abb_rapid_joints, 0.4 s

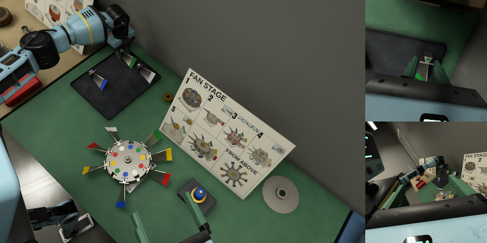R joints 66 46 -4 115 -53 72 -10, 418 -197 1266, 6 100 -7, 95 -8 -31, 110. L joints 98 42 -76 33 -100 84 97, 609 529 881, 0 0 -100, 96 27 0, 40. Torso joints 446. Base. Camera 369 -263 1828, 29 35 -89, 86 -50 9
T_ROB_R: MoveAbsJ [66.4,45.5,-3.6,114.6,-53.4,72.0,-9.9], vmax, fine, tool0;
T_ROB_R: g_MoveTo 110.0;
T_ROB_L: MoveAbsJ [98.1,41.7,-75.7,33.5,-99.9,84.1,96.8], vmax, fine, tool0;
T_ROB_L: g_MoveTo 40.4;
Set_torso [446.1];
Set_base [0.0,0.0,0.0];

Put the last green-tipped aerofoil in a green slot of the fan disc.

T_ROB_L: MoveAbsJ [98.2,40.8,-75.7,31.6,-99.8,84.4,95.8], vmax, fine, tool0;
T_ROB_L: g_MoveTo 0.4;
Set_base [-0.1,-0.1,0.0];
